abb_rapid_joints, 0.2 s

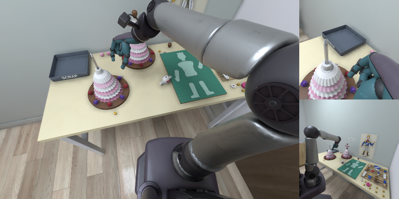R joints 12 5 37 98 40 57 -30, 397 298 193, -35 32 -88, 68 73 0, 31, tips 15 16 124, 15 79 125, 6 44 72, -10 40 63, -22 40 57. Torso joints 436. Base. Camera 9 156 546, 52 2 -86, 3 -100 0
MoveAbsJ [12.3,5.0,36.8,97.6,40.5,56.7,-30.4], vmax, fine, tool0;
g_MoveTo 30.7;
Set_thumb [15.1,15.5,124.2];
Set_index [14.9,78.8,125.5];
Set_middle [6.4,43.7,71.7];
Set_ring [-10.3,40.0,63.2];
Set_little [-21.6,39.9,56.6];
Set_torso [436.2];
Set_base [0.0,0.0,0.0];

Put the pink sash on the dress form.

MoveAbsJ [19.0,0.4,31.5,102.6,45.1,61.6,-38.8], vmax, fine, tool0;
g_MoveTo 31.2;
Set_thumb [15.4,15.1,124.3];
Set_index [14.9,79.2,125.4];
Set_middle [6.4,43.7,73.3];
Set_ring [-10.3,39.9,65.0];
Set_little [-21.8,39.9,58.0];
Set_base [0.0,0.1,0.0];
